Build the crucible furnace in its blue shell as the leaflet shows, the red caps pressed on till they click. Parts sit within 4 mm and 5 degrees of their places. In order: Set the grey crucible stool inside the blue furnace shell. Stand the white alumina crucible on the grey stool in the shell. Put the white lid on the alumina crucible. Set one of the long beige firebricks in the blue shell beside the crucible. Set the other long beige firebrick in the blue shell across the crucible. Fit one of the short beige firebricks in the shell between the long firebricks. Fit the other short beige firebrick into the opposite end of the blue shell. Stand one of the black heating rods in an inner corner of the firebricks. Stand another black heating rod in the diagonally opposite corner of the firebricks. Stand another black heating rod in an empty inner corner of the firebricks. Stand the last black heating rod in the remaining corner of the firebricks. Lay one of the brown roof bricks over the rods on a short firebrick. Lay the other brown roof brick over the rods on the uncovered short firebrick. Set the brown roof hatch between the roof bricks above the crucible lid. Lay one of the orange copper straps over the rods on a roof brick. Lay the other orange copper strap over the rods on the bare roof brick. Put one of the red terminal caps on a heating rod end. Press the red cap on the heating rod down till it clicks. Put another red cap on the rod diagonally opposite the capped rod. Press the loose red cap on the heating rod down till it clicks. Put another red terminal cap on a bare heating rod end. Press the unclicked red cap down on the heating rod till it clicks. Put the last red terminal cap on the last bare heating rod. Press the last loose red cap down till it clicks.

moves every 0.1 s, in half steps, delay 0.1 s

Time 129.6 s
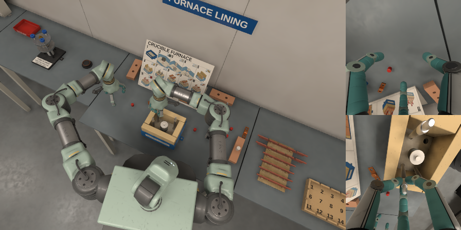C563 R497755380496600497436496424007t500490645i511506646m490506646e561696346 L433767410500600501409500542094t500555647i548472647m452473647e394698352

Rt500499500i501501500m499501500
Rt500498500i502501500m498501500
Rt500497499i503502499m498501499
Rt500493500i506503500m494503500
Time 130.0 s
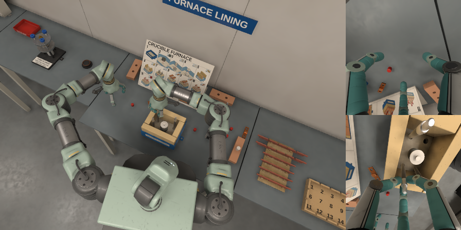C563 R497755380496600497436496424013t500487646i513508646m487507647e561696346 L433767410500600501409500542094t500555647i548472647m452473647e394698352

Rt500493500i506503500
Rt500494501i503502501
hold
Rm499501500
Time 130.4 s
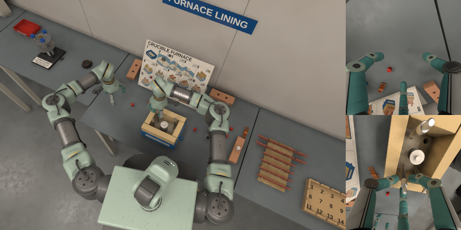C563 R497755380496600497436496424025t500480646i519511646m482510647e561696346 L433767410500600501409500542094t500555647i548472647m452473647e394698352

R503486496
R503466496
R508440498
R521418501500502500500
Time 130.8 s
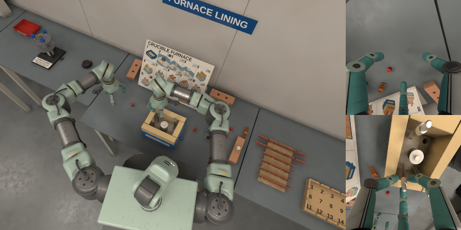C563 R497753380496600497436496424026t500479646i518511647m482511647e561695346 L433767410500600501409500542094t500555647i548472647m452473647e394698352

R549414505500506500500
R587428510502512499500e561460489
R617450513502516499500e586474481
R636472515502518499500e599488475
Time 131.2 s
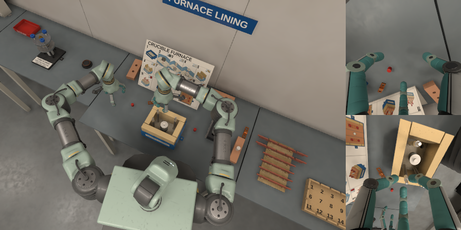C563 R505741382497600498433496426026t500479646i518511647m482511647e566687346 L433767410500600501409500542094t500555647i548472647m452473647e394698352

R642482519499522498500e594490473
R644488518499522498500e590494470
R644494518501524497500e586502468 L501498497
R644496518501524497500e581502466
